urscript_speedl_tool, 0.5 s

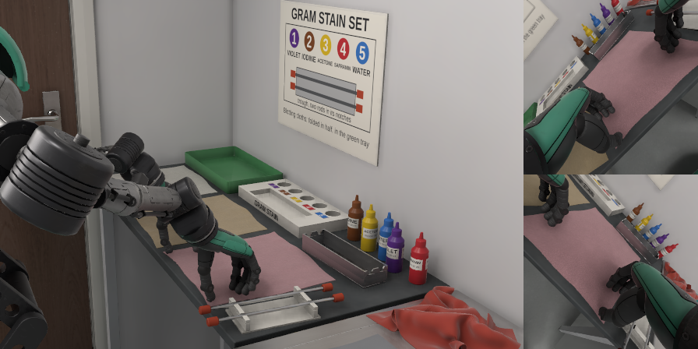R -59 555 1072, 0 100 1, 75 -1 66, 38, tips 15 20 125, 21 73 125, 4 73 125, -12 74 122, -27 76 109. L -149 552 1248, -1 100 1, -97 0 -23, 38, tips 15 -20 124, 21 -73 125, 4 -74 125, -12 -74 122, -27 -76 109. Base. Camera 1422, 0 31 95, 100 -1 0

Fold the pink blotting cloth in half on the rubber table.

speedl(in_tool([0.000, -0.001, 0.005, 0.00, 0.00, 0.00]), a=5) # right
rq_move(153) # right
set_thumb([0.000, 0.000, 0.000]) # right
set_index([0.000, 0.000, 0.000]) # right
set_middle([0.000, 0.000, 0.000]) # right
set_ring([0.000, 0.000, 0.000]) # right
set_little([0.000, 0.000, 0.000]) # right
speedl(in_tool([0.000, 0.000, 0.006, 0.00, 0.00, 0.00]), a=5) # left
rq_move(154) # left
set_thumb([0.000, 0.000, 0.000]) # left
set_index([0.000, 0.000, 0.000]) # left
set_middle([0.000, 0.000, 0.000]) # left
set_ring([0.000, 0.000, 0.000]) # left
set_little([0.000, 0.000, 0.000]) # left
set_base([0.000, 0.000, 0.000])
